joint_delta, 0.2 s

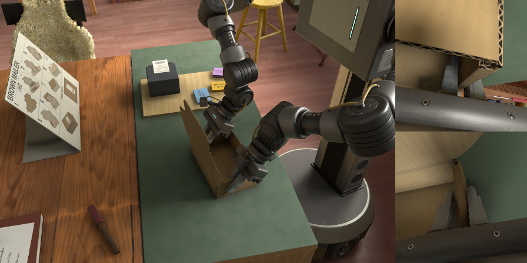R joints 87 -6 -120 87 -64 -38 7, 573 -5 793, 62 -3 -79, -4 -100 0, 19. L joints 85 30 -118 106 -44 -48 -28, 582 200 796, 64 -3 -77, 5 100 1, 10. Torso joints 689. Base. Camera 925 799 1670, -28 -67 -69, -91 42 -4

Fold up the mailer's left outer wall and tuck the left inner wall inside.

R497498496496506493498499 L490496495487517497486498 B500500500
